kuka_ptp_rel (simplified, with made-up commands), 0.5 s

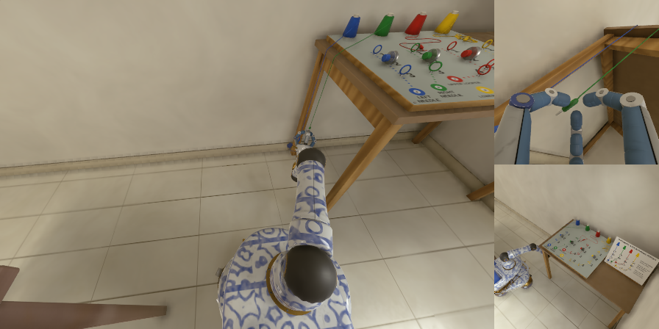R joints 20 86 -2 72 3 -97 62, 719 -268 404, 81 -34 48, -55 -71 44, 22, tips 0 -19 133, 16 9 132, -17 9 132. Torso joints 27. Base. Head -7 51. Camera 15 142 1045, 62 -7 -78, -11 -99 0

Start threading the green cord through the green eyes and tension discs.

PTP_REL {A1 0.81, A2 1.86, A3 -0.38, A4 -5.28, A5 -0.49, A6 3.41, A7 0.48}
